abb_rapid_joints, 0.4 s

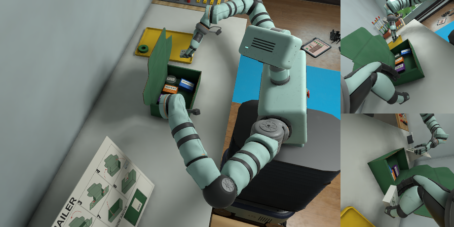R joints 71 90 -29 126 118 -66 -20, 519 -198 913, 48 -4 -87, 7 100 -1, 37, tips 13 12 104, 18 60 105, 4 63 105. L joints 104 93 -61 119 144 -74 8, 477 186 943, -8 -3 -100, -41 91 0, 40, tips 13 -13 104, 17 -66 105, 3 -66 105. Torso joints 87. Base. Camera 326 816 1812, 16 -58 -80, -96 -27 1
T_ROB_R: MoveAbsJ [71.4,89.9,-29.4,126.3,118.3,-65.9,-19.6], vmax, fine, tool0;
T_ROB_R: g_MoveTo 37.0;
T_ROB_R: Set_thumb [13.0,11.9,104.3];
T_ROB_R: Set_index [18.4,60.4,105.3];
T_ROB_R: Set_middle [3.6,62.6,105.1];
T_ROB_L: MoveAbsJ [104.1,93.4,-61.0,119.4,143.9,-74.0,7.9], vmax, fine, tool0;
T_ROB_L: g_MoveTo 40.3;
T_ROB_L: Set_thumb [12.6,-12.7,104.3];
T_ROB_L: Set_index [17.4,-65.7,105.0];
T_ROB_L: Set_middle [3.4,-65.6,105.1];
Set_torso [86.7];
Set_base [0.0,0.0,0.0];

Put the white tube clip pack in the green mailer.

T_ROB_R: MoveAbsJ [89.0,73.0,-41.7,130.6,107.3,-76.5,8.4], vmax, fine, tool0;
T_ROB_R: g_MoveTo 22.6;
T_ROB_R: Set_thumb [13.7,30.6,100.6];
T_ROB_R: Set_index [17.6,45.8,101.4];
T_ROB_R: Set_middle [3.7,56.6,102.9];
T_ROB_L: MoveAbsJ [104.1,93.5,-61.0,119.5,143.9,-73.9,7.9], vmax, fine, tool0;
T_ROB_L: g_MoveTo 40.0;
T_ROB_L: Set_thumb [12.2,-12.9,104.2];
T_ROB_L: Set_index [17.5,-65.8,105.0];
T_ROB_L: Set_middle [3.3,-65.3,105.2];
Set_base [0.2,-0.1,0.0];
